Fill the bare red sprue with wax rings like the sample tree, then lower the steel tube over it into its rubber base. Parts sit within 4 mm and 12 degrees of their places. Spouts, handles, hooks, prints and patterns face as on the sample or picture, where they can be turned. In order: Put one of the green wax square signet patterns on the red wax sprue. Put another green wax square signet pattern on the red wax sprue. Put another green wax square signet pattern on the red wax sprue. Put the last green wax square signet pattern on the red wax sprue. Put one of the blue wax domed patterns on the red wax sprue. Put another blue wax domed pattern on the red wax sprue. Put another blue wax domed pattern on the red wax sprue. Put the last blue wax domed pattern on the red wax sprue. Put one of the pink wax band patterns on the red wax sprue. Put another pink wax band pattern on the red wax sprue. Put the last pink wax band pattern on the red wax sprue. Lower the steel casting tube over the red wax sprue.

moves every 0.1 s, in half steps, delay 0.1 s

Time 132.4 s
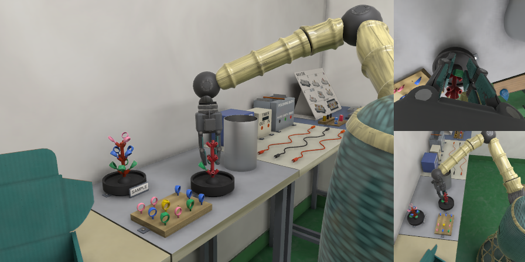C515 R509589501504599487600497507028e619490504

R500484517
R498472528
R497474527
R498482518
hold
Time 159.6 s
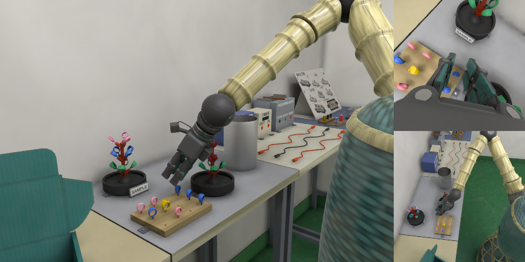C515 R482589471448582523540500592028e605474492

hold
hold
R499510498
R499520498
R499528498
R500528500
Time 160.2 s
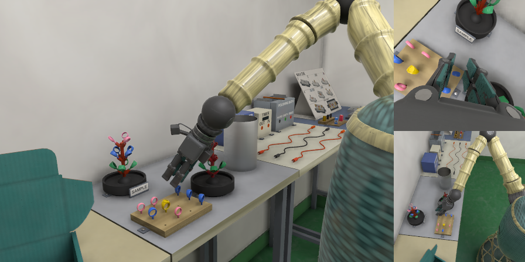C515 R482591471448582523540500592028e604475493

R502522499
R500512500
R499506498
hold
hold
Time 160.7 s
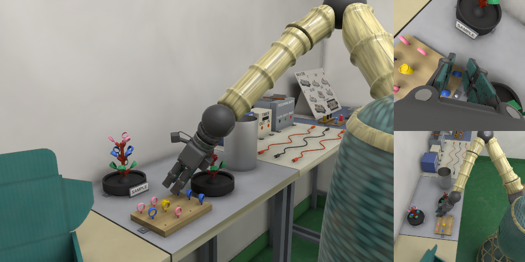C515 R482596471448582523540500592028e602478495

R502500499500500500492
hold
hold
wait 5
R497500500
hold
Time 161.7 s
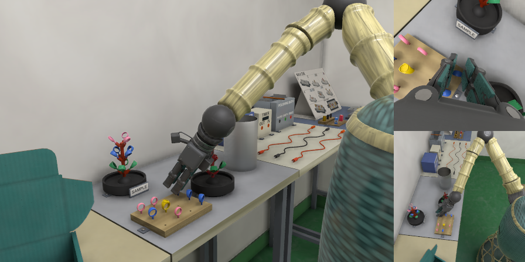C515 R482596471448582523540500592022e602478495

hold
hold
R499488498
R500474500
R501454504498502497500
